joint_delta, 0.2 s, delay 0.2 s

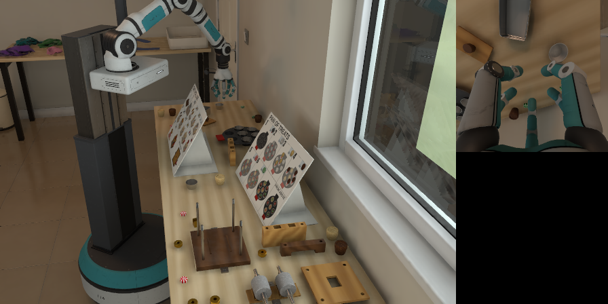R joints -68 56 85 0 40 21, 287 559 967, 0 -1 -100, 67 74 0, 61, tips 0 -38 147, 37 -12 147, 23 31 147, -22 31 147, -36 -12 147. Torso joints 872. Base. Camera 1280 -1492 1773, -38 80 -46, 91 42 0

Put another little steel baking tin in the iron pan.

R442578396506522530501t500500500i500500500m500500500r500500500l500501500 B500500500
